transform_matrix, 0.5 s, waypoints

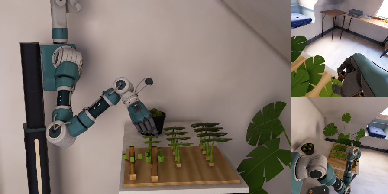R 316 -536 192, 44 -5 -90, -14 -99 -1, 20, tips 15 22 124, 15 72 125, 6 43 74, -10 40 66, -21 39 60. Base. Camera -196 -1810 594, 35 92 -19, 93 -36 -2
matrix: 0.890 -0.135 0.436 0.316 -0.126 -0.991 -0.051 -0.536 0.439 -0.009 -0.898 0.192; gripper: 0.020; thumb: 0.015 0.022 0.124; index: 0.015 0.072 0.125; middle: 0.006 0.043 0.074; ring: -0.010 0.040 0.066; little: -0.021 0.039 0.060
base: 0.000 0.000 0.000

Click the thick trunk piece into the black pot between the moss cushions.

matrix: 0.821 -0.320 0.472 0.295 -0.282 -0.947 -0.152 -0.567 0.496 -0.008 -0.868 0.189; middle: 0.006 0.044 0.074; ring: -0.010 0.041 0.066
